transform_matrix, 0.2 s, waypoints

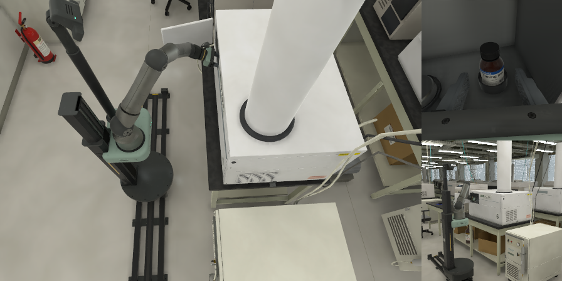R 593 410 1023, 92 -13 -36, -13 -99 0, 63. Base. Camera 432 -654 2174, 4 43 -90, 100 -5 2
matrix: 0.359 -0.134 0.923 0.593 -0.045 -0.991 -0.126 0.410 0.932 0.004 -0.362 1.023; gripper: 0.063
base: 0.000 0.000 0.000

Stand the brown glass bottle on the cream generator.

matrix: 0.355 -0.134 0.925 0.613 -0.051 -0.991 -0.124 0.407 0.934 -0.003 -0.358 1.021
